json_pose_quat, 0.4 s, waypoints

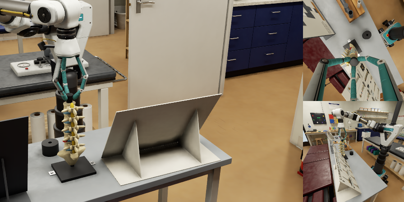R 586 -299 290, 0 -1 -100, -32 95 0, 23, tips 0 -16 199, 16 11 199, -15 9 199. Base. Camera 1762 -908 849, -71 58 -40, 62 78 4
{"arm": {"position": [0.586, -0.299, 0.290], "rotation": [0.000, 0.161, -0.987, 0.003], "gripper": 0.023, "thumb": [0.000, -0.016, 0.199], "index": [0.016, 0.011, 0.199], "middle": [-0.015, 0.009, 0.199]}, "base": [0.000, 0.000, 0.000]}

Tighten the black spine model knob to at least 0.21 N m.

{"arm": {"position": [0.585, -0.299, 0.292], "rotation": [0.000, -0.365, -0.931, 0.003], "gripper": 0.019, "thumb": [0.000, 0.010, 0.189], "index": [-0.017, -0.010, 0.183], "middle": [0.018, -0.008, 0.184]}, "base": [0.000, -0.001, 0.000]}
